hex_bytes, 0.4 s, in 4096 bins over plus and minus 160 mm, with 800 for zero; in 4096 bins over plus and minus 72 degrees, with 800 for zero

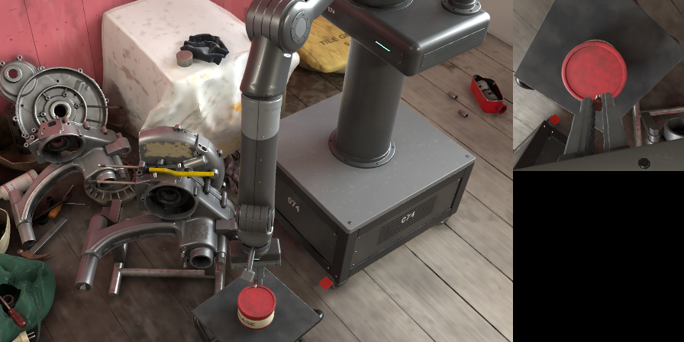R 34 1257 905, 3 100 -2, -100 3 -8, 11. Camera 1606, 2 70 71, 100 -3 0

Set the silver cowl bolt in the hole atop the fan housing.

4F78864748FE94F7BBFFF
